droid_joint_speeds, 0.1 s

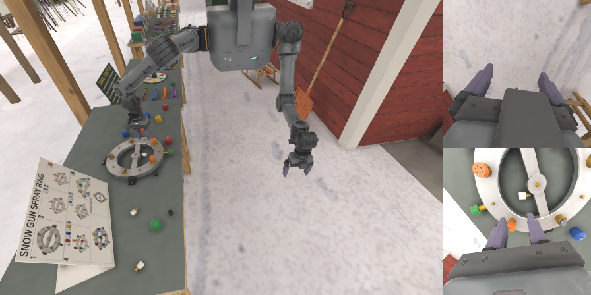R joints 102 10 122 113 54 -1 -22, 277 -544 122, 0 0 -100, -13 -99 0, 40. L joints 20 -1 -5 82 4 -102 2, 543 206 47, 0 0 -100, 0 -100 0, 94. Torso joints 529. Base. Camera 1157 -175 832, -73 4 -69, 8 100 -3

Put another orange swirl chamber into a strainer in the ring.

[-0.22, 0.49, -0.13, 0.07, 0.18, -0.22, -0.57, 0.57, 0.00, 0.00, 0.00, 0.00, 0.00, 0.00, 0.00, 0.00, 0.000, 0.000, 0.000, 0.00]
